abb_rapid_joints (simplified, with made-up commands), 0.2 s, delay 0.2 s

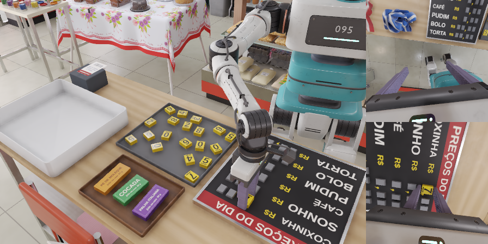R joints 86 18 -91 51 89 -86 -43, 612 -173 880, 0 0 -100, 97 -25 0, 41. L joints 130 45 -82 122 -45 103 -95, 266 158 1159, 0 0 -100, 0 -100 0, 128. Torso joints 357. Base. Camera 1171 -112 1573, -73 -31 -61, -36 93 -5
T_ROB_R: MoveAbsJ [85.9,18.2,-90.8,50.9,88.5,-86.0,-42.5], v10, fine, tool0;
T_ROB_R: g_MoveTo 41.3;
T_ROB_L: MoveAbsJ [130.1,44.6,-81.7,122.1,-45.3,103.2,-94.8], v10, fine, tool0;
T_ROB_L: g_MoveTo 128.0;
Set_torso [357.4];
Set_base [0.0,0.0,0.0];

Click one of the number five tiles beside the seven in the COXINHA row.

T_ROB_R: MoveAbsJ [87.2,18.5,-90.1,51.4,88.8,-87.6,-42.3], v80, fine, tool0;
